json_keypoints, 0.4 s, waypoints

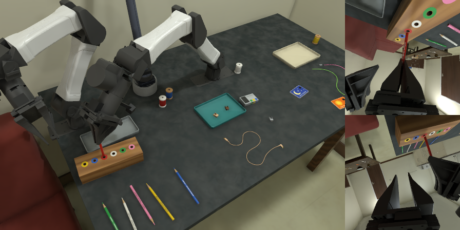R 228 -382 913, 85 24 -47, -19 97 15, 28. L 277 -267 890, 28 -70 -66, 94 35 3, 6. Camera 771 -318 1507, -58 34 -74, 48 88 3
{"right": {"points": [126.6, -410.7, 969.5, 232.8, -404.9, 909.0, 223.5, -358.7, 916.0]}, "left": {"points": [244.0, -182.4, 968.5, 289.3, -262.2, 890.2, 265.1, -271.2, 889.5]}}

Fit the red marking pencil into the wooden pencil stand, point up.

{"right": {"points": [126.5, -410.8, 969.7, 232.6, -405.1, 909.1, 223.4, -358.9, 916.0]}, "left": {"points": [245.6, -185.2, 954.5, 287.8, -264.5, 874.3, 269.0, -271.3, 873.7]}}
